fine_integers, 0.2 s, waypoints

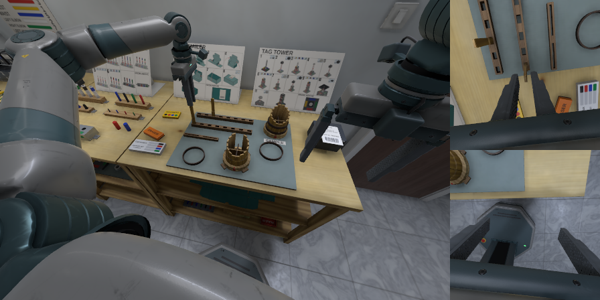R 399 -129 245, 0 0 -100, 0 -100 0, 128. L 629 396 152, 0 0 -100, -99 -17 0, 22. Base. Camera 127 30 520, 60 24 -76, 37 -93 0
39905,-12927,24455,31396,-12,-40,12800,62907,39552,15158,24029,-20197,23,2248,0,0,0

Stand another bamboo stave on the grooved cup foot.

39910,-12905,24455,31397,-12,-26,12800,62864,39464,14330,24028,-20193,28,2248,-11,-5,0
